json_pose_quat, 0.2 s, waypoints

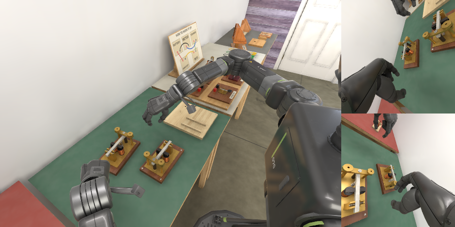R 502 -173 183, 23 -10 -97, 78 62 12, 28, tips 15 25 125, 23 68 125, 7 68 125, -10 40 66, -22 39 60. L 571 129 162, 33 2 -94, -45 88 -14, 25, tips 15 -19 124, 15 -74 125, 6 -44 75, -10 -40 66, -21 -39 60. Base. Camera 268 327 713, 23 -71 -66, -95 -32 0
{"right": {"position": [0.502, -0.173, 0.183], "rotation": [0.126, 0.437, 0.891, 0.004], "gripper": 0.028, "thumb": [0.015, 0.025, 0.125], "index": [0.023, 0.068, 0.125], "middle": [0.007, 0.068, 0.125], "ring": [-0.010, 0.040, 0.066], "little": [-0.022, 0.039, 0.060]}, "left": {"position": [0.571, 0.129, 0.162], "rotation": [0.167, -0.240, 0.956, -0.032], "gripper": 0.025, "thumb": [0.015, -0.019, 0.124], "index": [0.015, -0.074, 0.125], "middle": [0.006, -0.044, 0.075], "ring": [-0.010, -0.040, 0.066], "little": [-0.021, -0.039, 0.060]}, "base": [0.000, 0.000, 0.000]}

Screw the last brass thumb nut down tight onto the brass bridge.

{"right": {"position": [0.504, -0.194, 0.189], "rotation": [0.147, 0.457, 0.877, 0.000], "gripper": 0.040, "thumb": [0.015, 0.019, 0.125], "index": [0.023, 0.074, 0.125], "middle": [0.007, 0.074, 0.125], "ring": [-0.010, 0.040, 0.065], "little": [-0.021, 0.039, 0.060]}, "left": {"rotation": [0.166, -0.240, 0.956, -0.032], "middle": [0.007, -0.043, 0.074]}}
